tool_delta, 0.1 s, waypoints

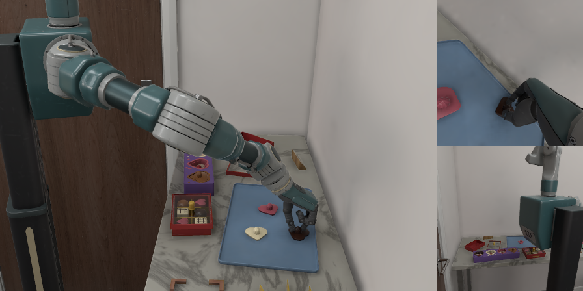R 214 689 1007, 0 100 -2, 100 0 10, 5, tips 15 32 125, 16 61 127, 6 43 75, -10 40 66, -21 39 59. Base. Camera 716, 1 42 91, 100 -1 0

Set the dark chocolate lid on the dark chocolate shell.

R500500501500500501496t501506497i501494497m500500498r500500498l500500498 B500499500
